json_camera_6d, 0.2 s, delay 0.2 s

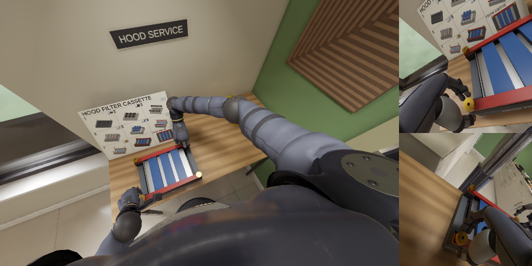R -79 48 746, -1 53 85, 26 82 -51, 32, tips 14 23 124, 24 70 125, 6 70 125, -10 40 66, -22 39 59. L -260 293 593, 0 53 85, 65 65 -40, 32, tips 15 -23 124, 24 -70 126, 6 -70 125, -10 -40 66, -22 -39 59. Base. Head -18 58. Camera 745, 0 -53 -85
{"right": {"position": [-0.079, 0.048, 0.746], "rotation": [0.964, -0.221, 0.145, 0.264, 0.819, -0.510], "gripper": 0.032, "thumb": [0.014, 0.023, 0.124], "index": [0.024, 0.070, 0.125], "middle": [0.006, 0.070, 0.125], "ring": [-0.010, 0.040, 0.066], "little": [-0.022, 0.039, 0.059]}, "left": {"position": [-0.260, 0.293, 0.593], "rotation": [0.764, -0.549, 0.338, 0.645, 0.648, -0.404], "gripper": 0.032, "thumb": [0.015, -0.023, 0.124], "index": [0.024, -0.070, 0.126], "middle": [0.006, -0.070, 0.125], "ring": [-0.010, -0.040, 0.066], "little": [-0.022, -0.039, 0.059]}, "base": [0.000, 0.000, 0.000], "head": [-0.315, 1.013]}

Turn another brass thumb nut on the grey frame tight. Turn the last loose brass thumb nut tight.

{"right": {"position": [-0.079, 0.048, 0.747], "rotation": [0.799, -0.509, 0.319, 0.601, 0.680, -0.420], "gripper": 0.018, "thumb": [0.015, 0.028, 0.124], "index": [0.024, 0.062, 0.125], "middle": [0.006, 0.063, 0.125], "ring": [-0.010, 0.040, 0.066], "little": [-0.021, 0.039, 0.059]}, "left": {"position": [-0.257, 0.292, 0.593], "rotation": [0.461, -0.753, 0.470, 0.887, 0.388, -0.249], "gripper": 0.016, "thumb": [0.015, -0.030, 0.124], "index": [0.024, -0.062, 0.126], "middle": [0.006, -0.061, 0.125], "ring": [-0.010, -0.040, 0.066], "little": [-0.022, -0.039, 0.059]}, "base": [0.000, 0.000, 0.000], "head": [-0.318, 1.011]}
